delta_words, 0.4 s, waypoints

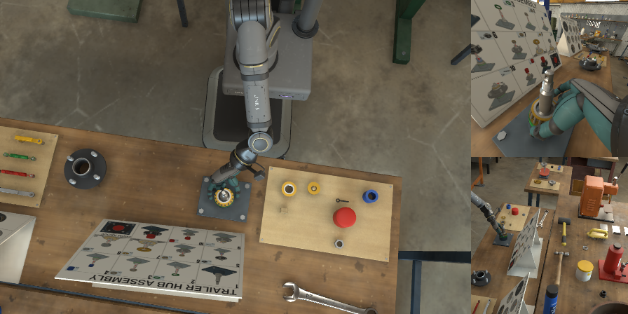R -24 1117 152, 4 79 -61, -100 0 -7, 43, tips 12 1 104, 12 77 105, 5 36 62. Base. Camera 1172, 1 97 23, 100 -1 0

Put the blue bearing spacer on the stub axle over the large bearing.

R right 12 up 70 ccw 7 close 3t500503500i500497500m500500500 B500500500
